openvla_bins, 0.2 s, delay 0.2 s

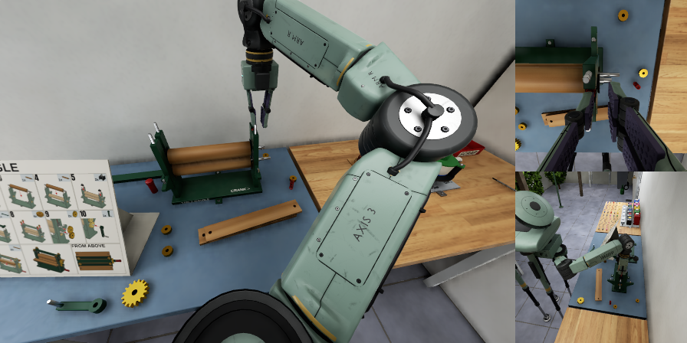R 3 -154 530, 0 72 69, 98 -12 13, 17. Base. Camera 514, 0 -73 -68

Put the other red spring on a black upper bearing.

143 133 130 127 127 129 73 128 128 128
